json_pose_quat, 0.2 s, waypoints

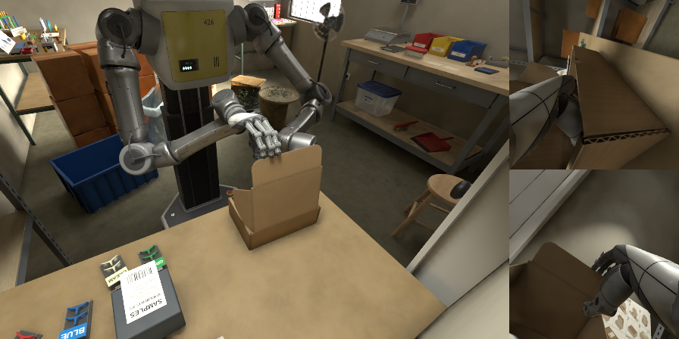R 608 -32 255, 77 -7 -63, 63 -6 78, 71, tips 12 10 134, 25 97 135, 6 98 135, -11 94 131. L 634 38 20, 62 -13 -78, 11 99 -7, 67, tips 12 -10 134, 25 -93 135, 6 -92 135, -12 -93 131. Base. Camera 1011 -331 618, -65 43 -63, 53 85 3
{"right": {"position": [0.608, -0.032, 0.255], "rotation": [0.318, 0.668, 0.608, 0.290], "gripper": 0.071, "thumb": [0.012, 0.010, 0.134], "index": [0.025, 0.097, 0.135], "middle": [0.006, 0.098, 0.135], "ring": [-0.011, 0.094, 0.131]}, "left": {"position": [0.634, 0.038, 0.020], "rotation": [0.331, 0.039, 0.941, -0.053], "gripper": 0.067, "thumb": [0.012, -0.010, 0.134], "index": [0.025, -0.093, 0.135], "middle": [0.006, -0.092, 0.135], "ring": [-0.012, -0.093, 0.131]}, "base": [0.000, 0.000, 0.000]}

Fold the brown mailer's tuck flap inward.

{"right": {"position": [0.581, -0.030, 0.232], "rotation": [0.307, 0.672, 0.612, 0.280], "gripper": 0.055, "thumb": [0.012, 0.011, 0.134], "index": [0.024, 0.086, 0.135], "middle": [0.006, 0.086, 0.135], "ring": [-0.011, 0.090, 0.131]}, "left": {"position": [0.633, 0.039, 0.009], "rotation": [0.324, 0.045, 0.944, -0.038], "gripper": 0.069, "index": [0.032, -0.096, 0.136]}}
